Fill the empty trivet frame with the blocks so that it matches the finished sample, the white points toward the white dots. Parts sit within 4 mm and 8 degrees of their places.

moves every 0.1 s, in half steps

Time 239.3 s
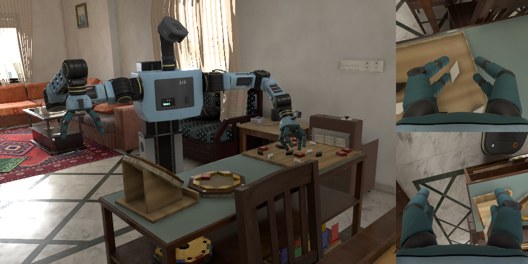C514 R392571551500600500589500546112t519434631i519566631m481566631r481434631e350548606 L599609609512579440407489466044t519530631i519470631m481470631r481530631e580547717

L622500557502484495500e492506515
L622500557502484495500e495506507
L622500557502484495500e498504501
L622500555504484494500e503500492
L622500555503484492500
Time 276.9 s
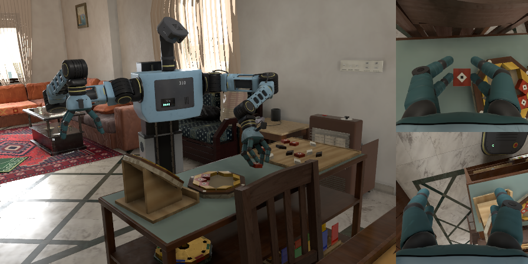C514 R392571550500600500589500546112t519434631i519566631m481566631r481434631e350549606 L548609562516578440415481451030t519523631i519477631m481476631r481524631e578547659

L381496433495490504500e433508397
L381500433495488504500
L384502434494488505500
L388508436494486505500m500507498
L397514443495486504500
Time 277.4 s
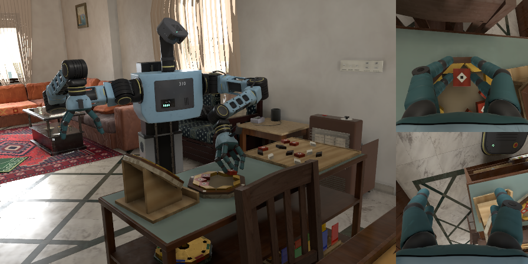C514 R391571550500600500589500546112t519434631i519566631m481566631r481434631e350549605 L523609547519577440421476444030t519523631i519477631m481476631r481524631e561550637

L423524459497488504500
L453530476496490502500
L480524492
Lm500507499r500493498
L501504502
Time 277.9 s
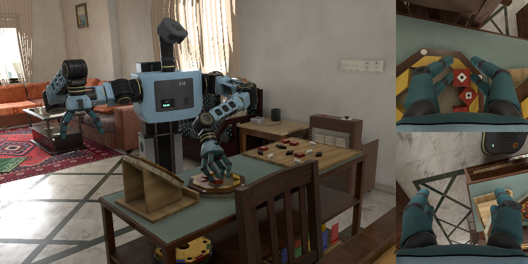C514 R391571550500600500589500546112t519434631i519566631m481566631r481434631e350549605 L512614541522577440425474439030t519523631i519477631m481476631r481524631e550554630

hold
hold
Lm500508498
hold
L504498503
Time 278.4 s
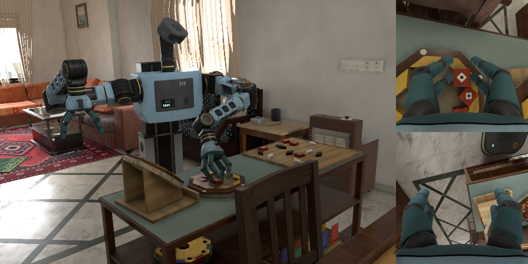C514 R391571550500600500589500546112t519434631i519566631m481566631r481434631e350549605 L512615541522577440425474439030t519523631i519477631m481476631r481523631e550554630

L504498505
hold
Lm500508498
hold
Lm500509498
hold
L501500502
L502504504501498502500r500492498
L502508504
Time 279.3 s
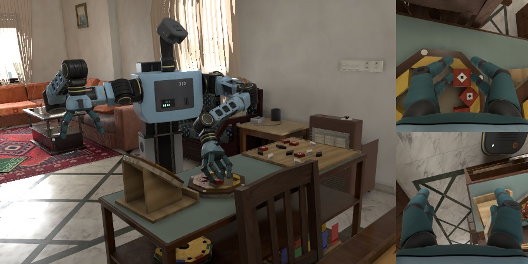C514 R391571550500600500589500546112t519434631i519566631m481566631r481434631e350549605 L512615541522577440425474439030t519523631i519477631m481477631r481524631e550554630

L500514504
L502516504
L501516502
L501512502
L501508502
